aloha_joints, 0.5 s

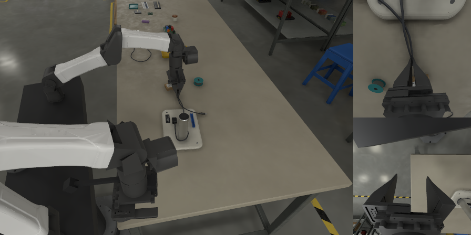R joints 3 -7 122 66 92 17, 250 -283 128, -2 -3 -100, 25 97 -3, 75. L joints 6 71 30 77 91 88, 579 202 12, 3 1 -100, -99 15 -3, 3. Camera 296 -540 694, 24 65 -72, 94 -33 2
[0.108, 1.241, 0.523, 1.350, 1.582, 1.532, 0.04, 0.049, -0.114, 2.125, 1.150, 1.600, 0.304, 1.00]

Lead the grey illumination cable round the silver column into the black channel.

[0.080, 1.304, 0.402, 1.354, 1.564, 1.423, 0.00, 0.049, -0.114, 2.125, 1.150, 1.600, 0.303, 1.00]
